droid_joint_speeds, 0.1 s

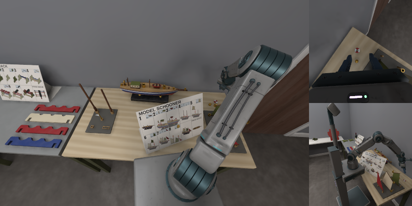R joints 48 44 13 90 139 -29 54, 547 -441 181, 20 -38 -90, -88 -48 1, 54. Torso joints 595. Base. Head -7 51. Camera -1 140 801, 62 -8 -78, -13 -99 0

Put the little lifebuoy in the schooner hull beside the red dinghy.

[-0.03, 0.04, 0.00, -0.06, 0.00, -0.03, 0.00, 0.51, 0.000, 0.041, 0.000, 0.00, 0.00, 0.00]
